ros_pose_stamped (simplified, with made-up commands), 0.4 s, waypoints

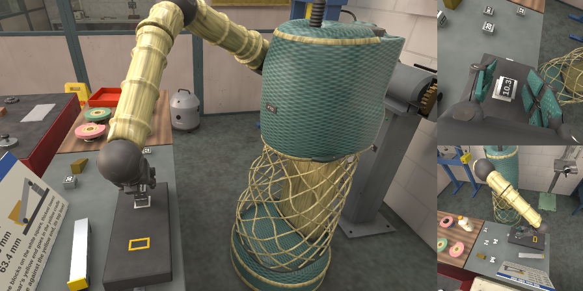R 735 87 118, -22 -62 -75, -94 33 0, 56. Camera 835 693 598, -43 -73 -53, -87 50 2
pose: {position: {x: 0.7352, y: 0.0872, z: 0.1184}, orientation: {x: 0.543, y: -0.762, z: 0.203, w: 0.288}}
gripper: {position: 0.0563}

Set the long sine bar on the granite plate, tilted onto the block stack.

pose: {position: {x: 0.7453, y: 0.0891, z: 0.1499}, orientation: {x: 0.602, y: -0.715, z: 0.229, w: 0.274}}
